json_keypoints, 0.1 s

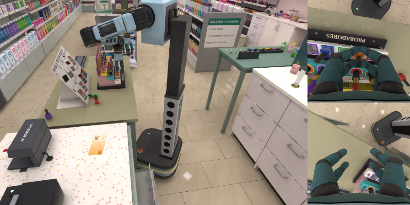R 401 -245 1034, 1 0 -100, -86 51 -1, 52, tips 18 -34 131, 19 34 131, -19 34 131, -19 -34 131. L 328 39 1006, -1 1 -100, -61 80 1, 0, tips 18 9 130, 19 -4 130, -19 -13 131, -19 13 131. Base. Camera -334 1146 1610, 26 -77 -58, -94 -34 3
{"right": {"points": [400.5, -245.1, 1154.3, 432.3, -263.6, 1034.5, 370.7, -226.7, 1034.0], "thumb": [18.5, -34.1, 131.2], "index": [18.6, 33.9, 131.1], "middle": [-18.6, 33.8, 131.1], "ring": [-18.6, -33.7, 131.3]}, "left": {"points": [328.6, 38.1, 1126.5, 321.7, 47.3, 1006.6, 333.8, 31.4, 1006.4], "thumb": [18.4, 8.8, 130.3], "index": [18.6, -4.4, 130.3], "middle": [-18.6, -13.2, 130.7], "ring": [-18.6, 13.3, 130.8]}, "base": [0.0, 0.0, 0.000]}

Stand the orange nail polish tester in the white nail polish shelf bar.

{"right": {"points": [400.5, -245.3, 1154.2, 432.5, -263.8, 1034.5, 370.5, -226.6, 1034.0], "thumb": [18.5, -34.3, 131.2], "index": [18.6, 33.6, 131.0], "middle": [-18.6, 34.3, 131.1], "ring": [-18.6, -34.0, 131.3]}, "left": {"points": [328.4, 38.3, 1123.6, 321.6, 47.5, 1003.7, 333.8, 31.6, 1003.5], "thumb": [18.3, 6.1, 129.5], "index": [18.6, -1.0, 128.6], "middle": [-18.6, -8.0, 128.5], "ring": [-18.6, 8.1, 129.1]}}
